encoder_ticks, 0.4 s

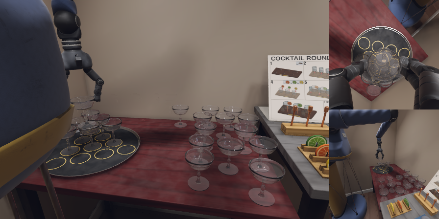R joints 101 6 -111 110 -68 3 61, 599 134 250, 0 -1 -100, -66 75 -1, 80, tips 0 -53 177, 15 49 178, -15 49 178. Torso joints 809. Camera -13 -315 446, 92 20 -34, 21 -98 -3
3197,2116,785,3297,1270,2087,2742,80,0,-53,177,15,49,178,-15,49,178,809

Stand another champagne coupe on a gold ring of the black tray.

3137,2063,761,3269,1289,2032,2784,65,0,-43,176,15,41,177,-15,41,177,811
